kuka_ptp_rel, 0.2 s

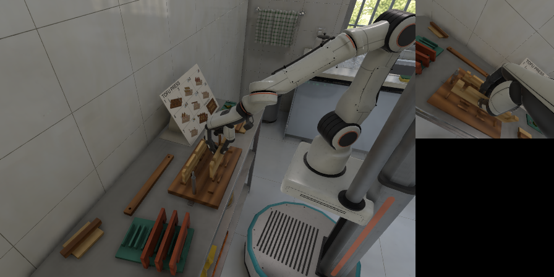R joints -40 -14 134 -44 37 46, 437 254 178, 0 0 -100, 99 16 0, 6, tips 22 53 176, 34 79 178, 9 80 178, -15 60 80, -31 59 72. Torso joints 499. Base. Camera 114 884 799, 40 -67 -63, -86 -51 0

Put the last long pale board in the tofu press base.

PTP_REL {A1 0.15, A2 2.58, A3 2.55, A4 -4.33, A5 -4.78, A6 7.62}
GRIP(0.0)
